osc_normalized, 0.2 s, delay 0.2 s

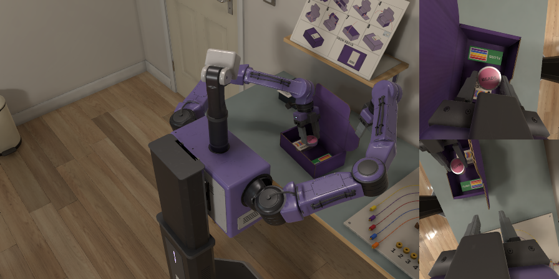R 584 -158 1012, 3 27 -96, 99 -12 0, 44. L 516 35 884, -4 -37 -93, -99 11 0, 52. Base. Camera -569 -929 2125, 40 64 -65, 82 -57 -6

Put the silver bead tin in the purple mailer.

[0.000, 0.000, 0.000, 0.000, 0.000, 0.000, 0.07, -0.001, 0.001, -0.156, 0.000, 0.000, 0.000, 0.10, 0.000, 0.000, 0.000]
